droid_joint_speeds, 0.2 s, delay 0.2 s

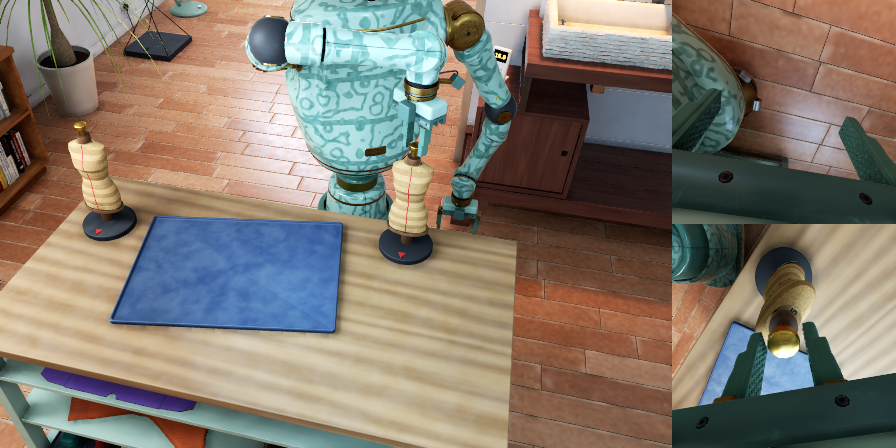R joints 125 13 -102 96 -94 101 -65, 427 -12 1130, 0 0 -100, 93 37 0, 35. L joints 8 37 -103 54 -18 -22 100, 12 358 462, 0 0 -100, 47 88 0, 110. Torso joints 337. Base. Camera 1453 -478 1862, -73 21 -65, 27 96 0

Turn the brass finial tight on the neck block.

[0.01, -0.01, -0.03, -0.04, 0.06, -0.01, -1.92, 0.78, 0.00, 0.00, 0.00, 0.00, 0.00, 0.00, 0.00, 0.00, 0.000, 0.000, 0.000, 0.00]
